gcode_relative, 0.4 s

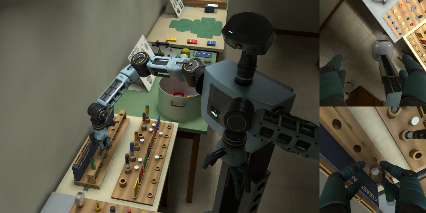R 432 -463 149, 1 -2 -100, -10 99 -2, 28, tips 19 -22 131, 19 22 131, -19 21 131, -19 -21 131. L 350 216 526, 0 0 -100, 0 -100 0, 112, tips 19 66 131, 19 -66 131, -19 -66 131, -19 66 131. Base. Camera 853 563 1189, -49 -64 -59, -81 59 2

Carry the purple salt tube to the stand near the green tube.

T1 G91 G1 X-46.9 Y-20.3 Z38.3 A0.0 B0.0 C0.0 S29.0
